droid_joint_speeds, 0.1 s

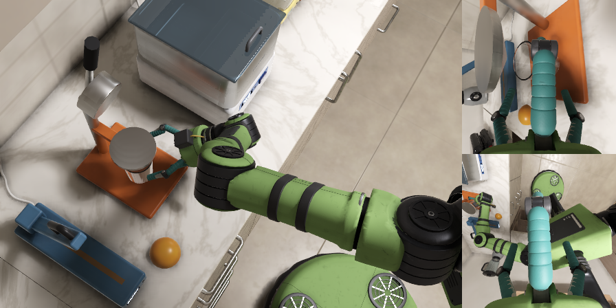R joints 158 7 -102 76 -24 105 -109, 286 21 661, 0 0 -100, 0 -100 0, 102. L joints 65 54 -115 82 -149 81 -68, 437 542 82, 11 81 -57, 82 -40 -41, 102. Torso joints 916. Camera -33 549 1184, 38 -15 -91, -22 -97 7

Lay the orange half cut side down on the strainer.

[0.01, -0.04, 0.01, -0.03, 0.01, 0.00, 0.01, 0.00, 0.04, 0.47, 0.12, 0.73, 0.14, 0.06, 0.29, 0.00, 0.000]
